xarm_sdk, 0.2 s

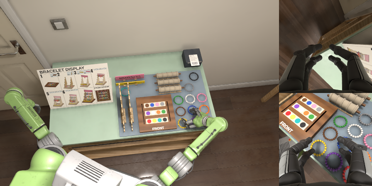R 618 -315 85, 26 57 -78, 91 -42 0, 66, tips 18 -43 147, 18 40 147, -18 47 147, -18 -40 147. L 321 593 125, 0 0 -100, 99 -15 0, 18, tips 18 17 146, 18 -17 147, -18 -17 147, -18 17 147. Base. Camera 69 -162 1474, 40 13 -91, 32 -95 1
right.set_servo_cartesian([618.1, -314.6, 84.5, 179.9, -38.6, 65.2])
right.set_gripper_position(448)
right.move_thumb(18.4, -42.7, 146.9)
right.move_index(18.4, 39.7, 147.1)
right.move_middle(-18.4, 47.4, 147.1)
right.move_ring(-18.4, -40.2, 146.9)
left.set_servo_cartesian([321.3, 592.6, 125.4, -180.0, 0.0, 81.1])
left.set_gripper_position(121)
left.move_thumb(18.4, 17.1, 146.3)
left.move_index(18.4, -16.8, 146.6)
left.move_middle(-18.4, -16.6, 146.6)
left.move_ring(-18.4, 16.7, 146.6)
base.move(0.0, 0.0, 0.0)

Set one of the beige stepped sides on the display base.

right.set_servo_cartesian([604.6, -258.5, 108.4, 179.4, -38.9, 62.8])
right.set_gripper_position(354)
right.move_thumb(18.4, -38.2, 146.9)
right.move_index(18.4, 27.7, 147.1)
right.move_middle(-18.4, 37.0, 147.1)
right.move_ring(-18.4, -28.1, 146.9)
left.set_servo_cartesian([320.8, 593.4, 125.2, -180.0, 0.0, 81.1])
left.set_gripper_position(124)
left.move_thumb(18.4, 17.4, 146.1)
left.move_index(18.4, -17.1, 147.0)
left.move_middle(-18.4, -17.1, 146.9)
left.move_ring(-18.4, 17.1, 146.9)
base.move(0.2, 0.2, 0.0)
